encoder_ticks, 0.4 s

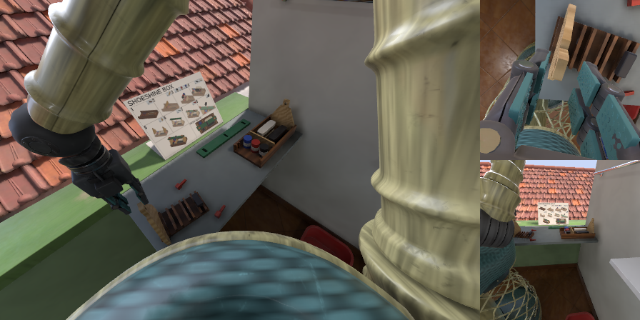R joints 147 -7 72 118 -39 -51 61, 341 271 222, 0 1 -100, 58 -82 0, 32. Torso joints 644. Base. Camera 128 -4 609, 66 -3 -75, -5 -100 0
3715,1966,2868,3390,1600,1469,2746,32,644,0,0,2048

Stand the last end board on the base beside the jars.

3705,1950,2853,3397,1582,1495,2763,32,644,0,0,2048
